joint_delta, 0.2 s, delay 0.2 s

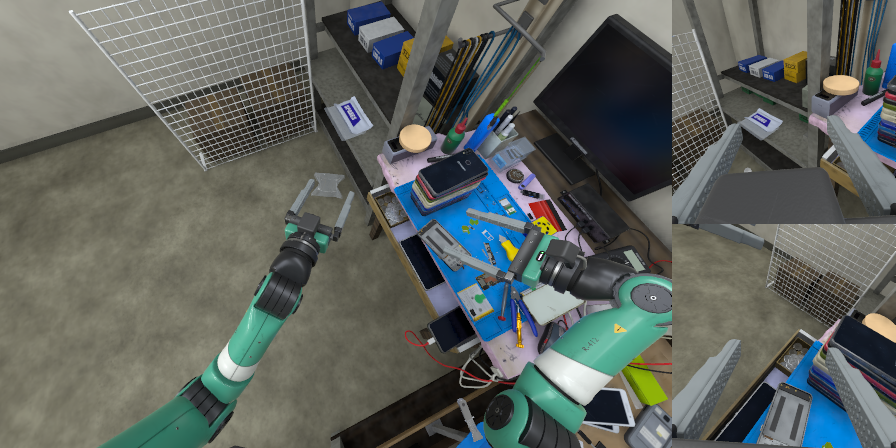R joints 20 40 78 -119 103 -76, 492 -157 192, 31 80 -52, 95 -26 17, 80. L joints -17 4 116 -23 -46 20, 497 121 175, 97 0 -24, 0 -100 1, 80. Torso joints 202. Base. Camera 253 19 663, 34 12 -93, 34 -94 0

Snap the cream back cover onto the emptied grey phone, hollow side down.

R502500501500502500500 L497500499494499505500 B499499487
